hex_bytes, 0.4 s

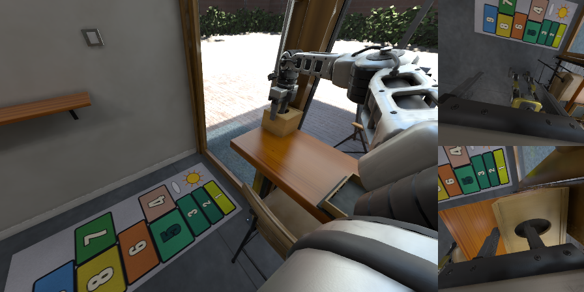R 246 333 598, 0 100 0, 80 0 60, 50. L -446 2 88, 0 100 0, 83 0 56, 110. Base. Head -34 40. Camera 412, 0 64 76, 100 0 0

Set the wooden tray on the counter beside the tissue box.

7DC78F5E38008017F28B2800800800800800800000800800800800800
